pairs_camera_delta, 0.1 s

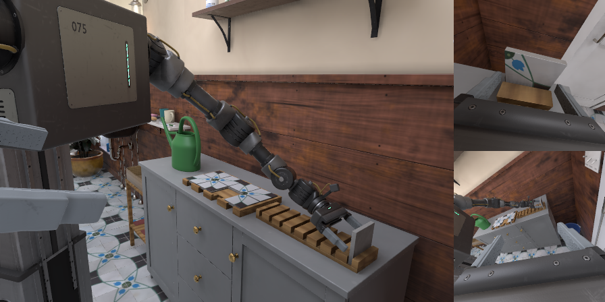R -139 13 230, 56 16 81, 70 42 -57, 110. L 368 256 833, 55 57 -61, -79 14 -59, 110. Base. Camera 505, 2 -97 -24

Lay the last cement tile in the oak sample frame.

R: position x=+0 y=+0 z=+0 | L: position x=+3 y=+3 z=-3 rotation rx=+0.1 ry=-0.1 rz=-0.1 | base forward=+0 left=+0 turn_left=+0.0
